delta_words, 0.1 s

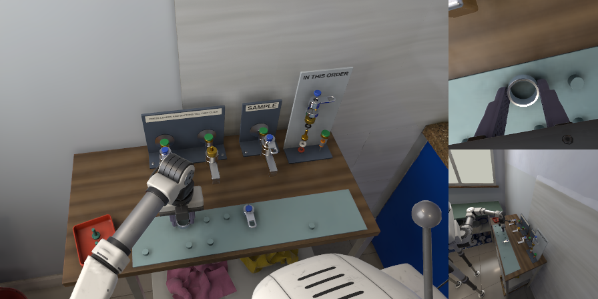R -86 903 509, 1 100 1, 98 -1 18, 37. Base. Camera 924, 2 76 64, 100 -3 0

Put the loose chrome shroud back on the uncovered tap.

R right 1 up 16 away 1 close 37
